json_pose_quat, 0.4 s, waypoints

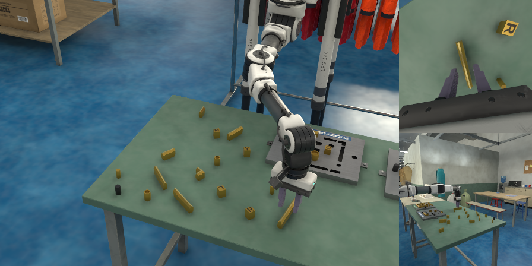R 903 207 46, 0 0 -100, -16 -99 0, 32. Base. Camera 1845 324 927, -76 -31 -57, -39 92 1
{"arm": {"position": [0.903, 0.207, 0.046], "rotation": [0.000, -0.997, 0.082, 0.001], "gripper": 0.032}, "base": [0.000, 0.000, 0.000]}

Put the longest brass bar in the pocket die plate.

{"arm": {"position": [0.903, 0.206, 0.026], "rotation": [-0.002, -0.996, 0.084, -0.001], "gripper": 0.000}}
